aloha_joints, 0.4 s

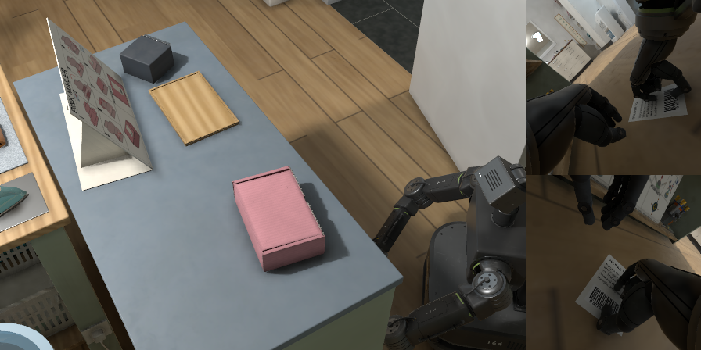R joints 42 24 -82 87 9 -67 84, 506 -64 5, 1 1 -100, 99 -11 1, 15, tips 16 21 92, 14 59 91, 5 37 63, -8 34 55, -18 33 50. L joints 63 29 -101 74 -60 10 128, 558 16 64, 15 -27 -95, -46 83 -31, 9, tips 13 -28 105, 18 -50 105, 3 -49 106, -10 -50 102, -23 -52 92. Torso joints 21. Base. Camera 454 1265 2089, 17 -64 -75, -98 -21 -5
[1.105, 0.500, -1.760, 1.287, -1.052, 0.176, 2.226, 0.11, 0.013, -0.028, 0.105, 0.018, -0.050, 0.105, 0.003, -0.049, 0.106, -0.010, -0.050, 0.102, -0.023, -0.052, 0.092, 0.741, 0.427, -1.424, 1.525, 0.153, -1.175, 1.459, 0.18, 0.016, 0.021, 0.092, 0.014, 0.059, 0.091, 0.005, 0.037, 0.063, -0.008, 0.034, 0.055, -0.018, 0.033, 0.050, 0.021, 0.000, 0.000, 0.000]

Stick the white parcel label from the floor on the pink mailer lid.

[1.105, 0.500, -1.761, 1.286, -1.053, 0.176, 2.226, 0.11, 0.012, -0.028, 0.105, 0.017, -0.050, 0.105, 0.004, -0.050, 0.105, -0.010, -0.050, 0.102, -0.023, -0.052, 0.092, 0.745, 0.424, -1.423, 1.523, 0.158, -1.178, 1.456, 0.18, 0.014, 0.021, 0.091, 0.014, 0.058, 0.092, 0.005, 0.037, 0.063, -0.008, 0.034, 0.055, -0.018, 0.033, 0.050, 0.021, 0.000, 0.000, 0.000]
